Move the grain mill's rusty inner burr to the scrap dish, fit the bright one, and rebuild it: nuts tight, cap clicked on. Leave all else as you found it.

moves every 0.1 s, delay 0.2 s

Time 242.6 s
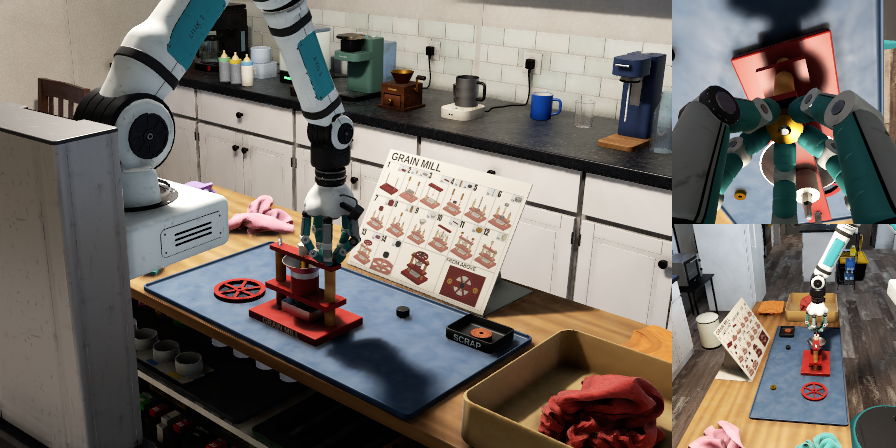C519 R498655646500600500412500548021t500482646i518495647m510516646r490515645l484494646e462506606

R499498499500554500500
R499499499500553500500
R499499499500553500500
R499498499500554500500
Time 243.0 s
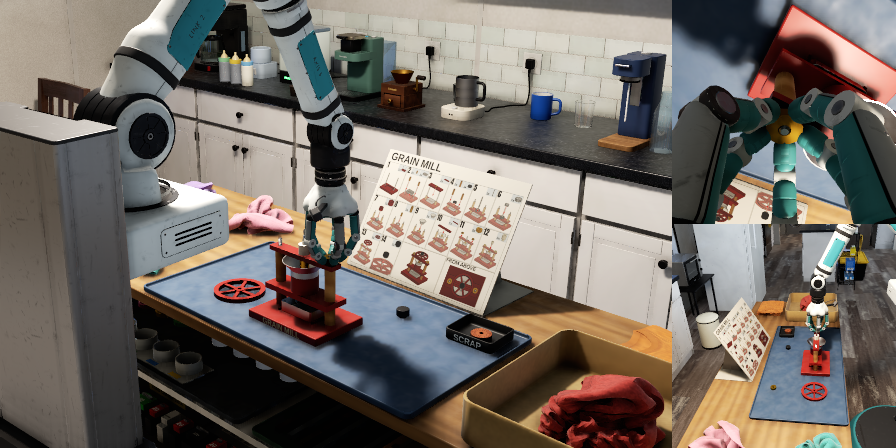C519 R498655646500600500473500596021t500481646i518495647m510516646r490515645l484494646e462506606

R499499499500554500500m488477484r512481486l524510484
R499499499501554500500
R499498499501554500500
R499499499500554500500
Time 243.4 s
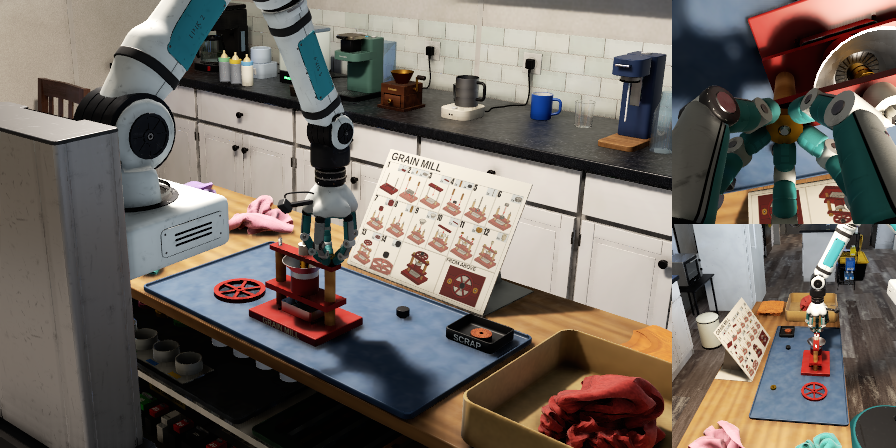C519 R498655646500600499550500587021t500482646i518495647m510516646r490515645l483494646e462506606

R499499499500553500500
R500498499500553500500
R500498499500554500500
R500499500500554500500
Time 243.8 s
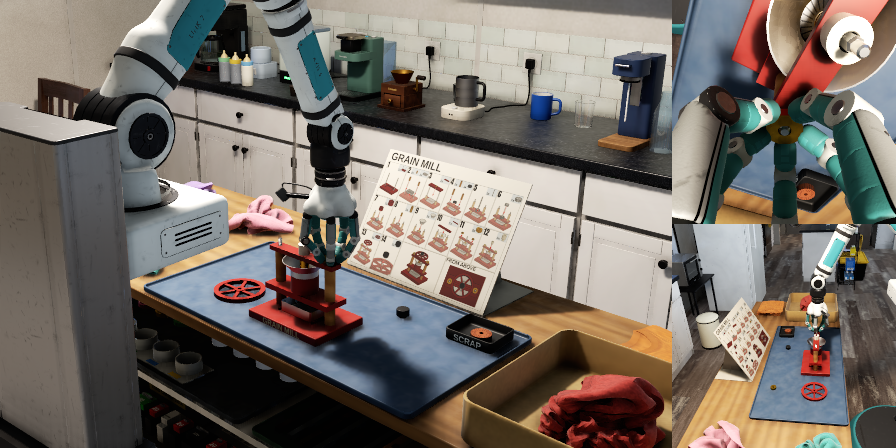C519 R498655646500600500599500516021t500482646i518495647m510516646r490515646l484494646e462506606

R500499500500554500500
R500498499500553499500
R500499499500553499500
R500499499500554500500r510480487
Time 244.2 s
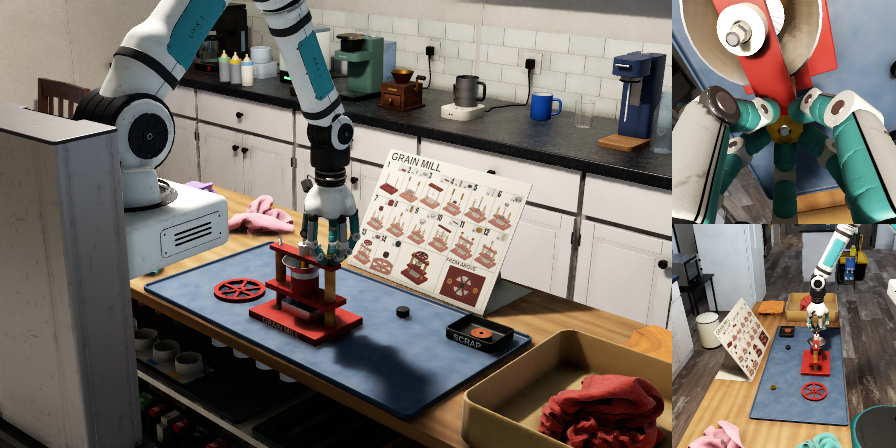C519 R498655646500600500580500441021t500482646i518494647m510516646r490515646l483494646e462506606

R500498499500554500500
R500499499500552500500t500515492i478508486m489480487r509483489l521509487
R500499499500536500500t500506497i490503495m495491495r504493496l509504495
R500498499500515500500t500499500i500499500m500499500r501500500l501500500
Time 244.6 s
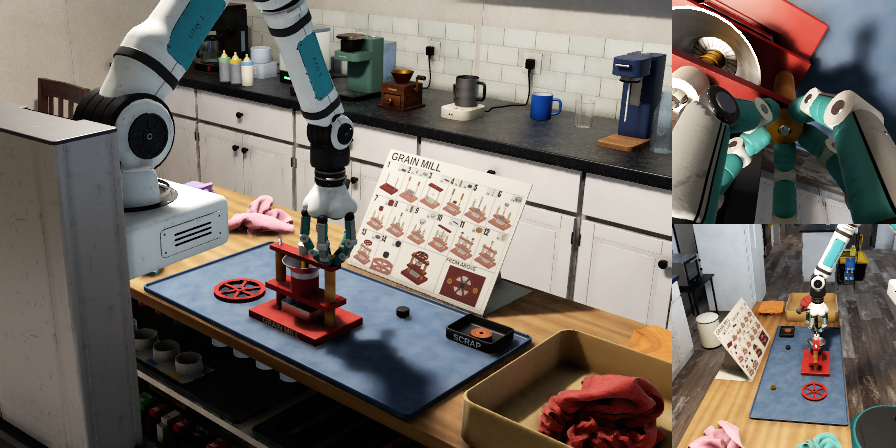C519 R498655646500600499524500403021t500482646i518495647m510516646r490515646l483494646e462506606

Rm501500500r500501500l499500500
Ri501500500m500500499
Rt500500499m500500499r500500499l500500499
Rt500498499i502500499m501501499r499501499l499499499
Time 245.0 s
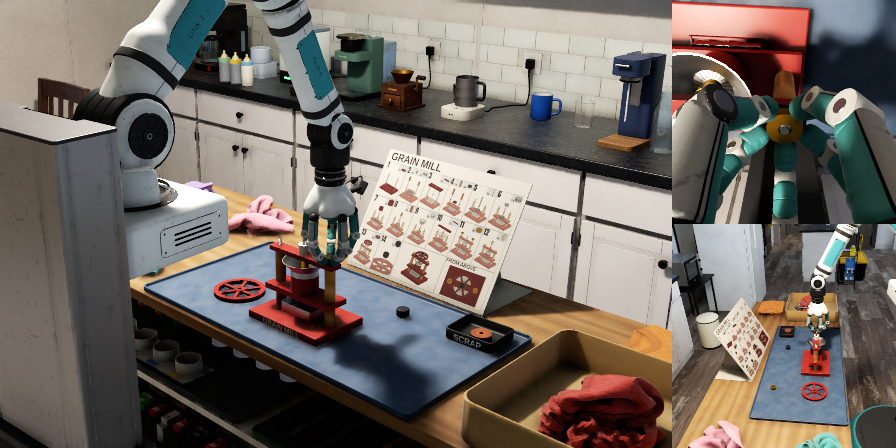C519 R498655646500600499492499400025t500479646i520494647m512518647r489517646l481494647e462506606

Rt500496499i503499499m502502499r498502499l497499499
Rt500497500
Rt500499500
Rt500500501i502499500m501501501r498501501l497499501
Rt500499501r498501501
Rm501500501
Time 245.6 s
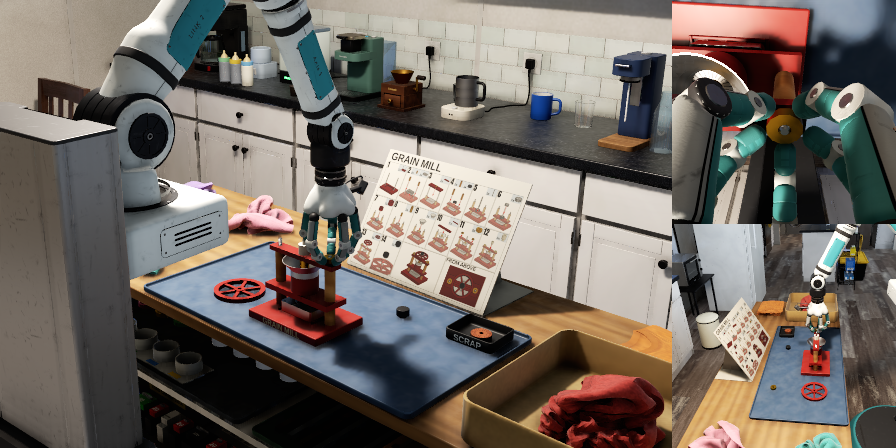C519 R498655646500600499492499400031t500476645i523493646m514520646r487519646l478493646e462506606

Rl499500500
hold
R500500498500499500500
R500499499501483500500
R500499499501461500500
R500499499500449500500
R500500498500447500500
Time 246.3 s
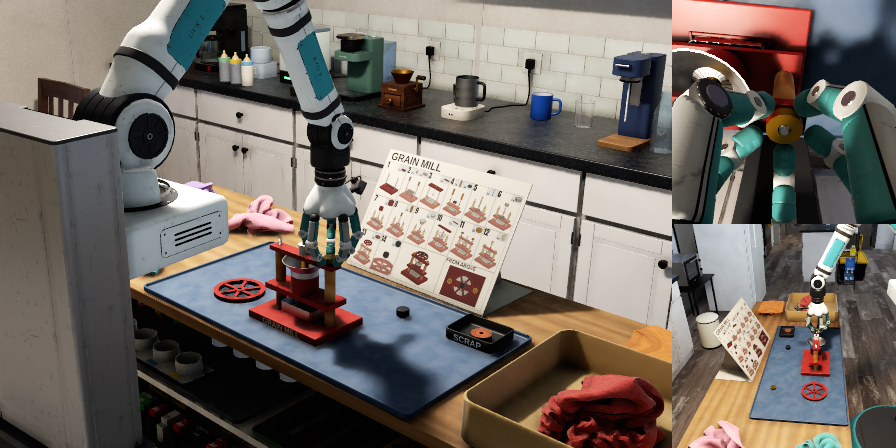C519 R498655646500600500502500400033t500475646i524492646m515520647r486520646l476492646e462506606

R500499499500447500500
R500499499500447500500
R500499499500446500500
R500499498500446500500
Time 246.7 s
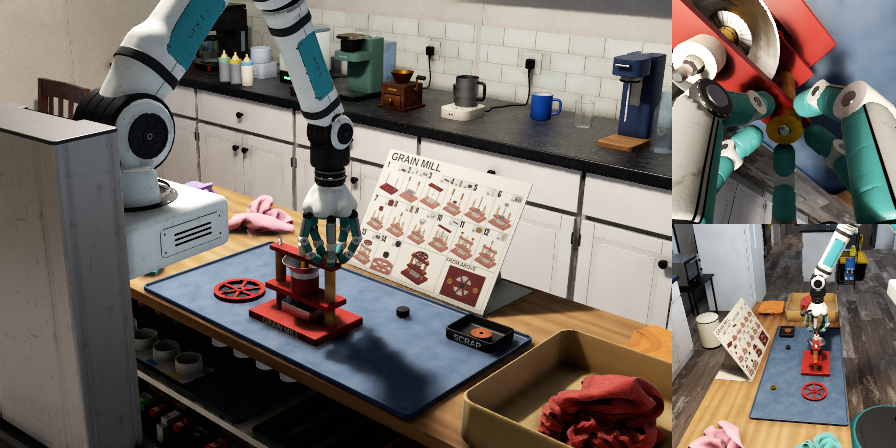C519 R498655646500600500571500429033t500475646i524492646m515520647r486520646l476492646e462506606

R500499498500446500500
R500499499501447500500
R500500499500447500500
R500499499500447500500
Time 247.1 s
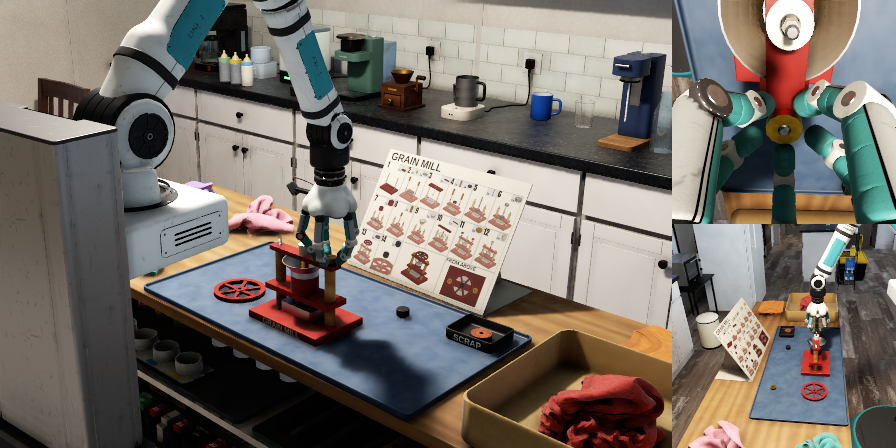C519 R498655646500600499600500501033t500475646i524492646m515520647r486520646l476492646e462506606

R500499499500446500500
R500499498500446500500
R500500498500446500500
R500499499500447500500
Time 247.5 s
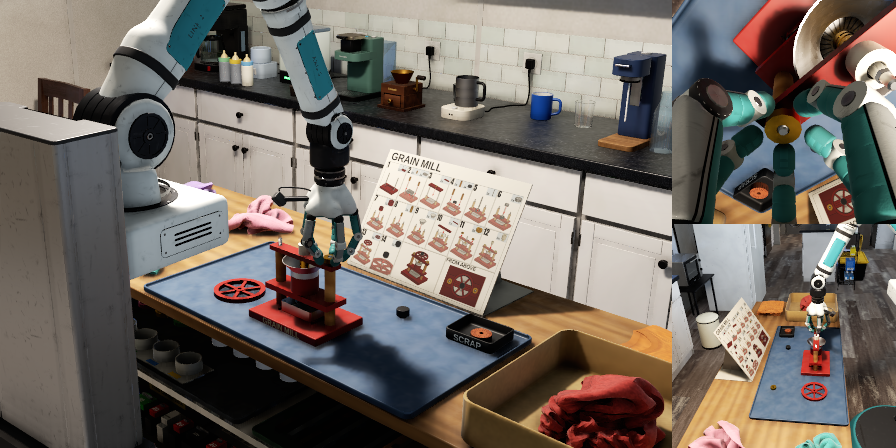C519 R498655646500600500570500572033t500475646i524492646m515520647r486520646l476492646e462506606

R500499499500447500500
R500499499500446500500
R500499499500446500500
R500499499500447500500
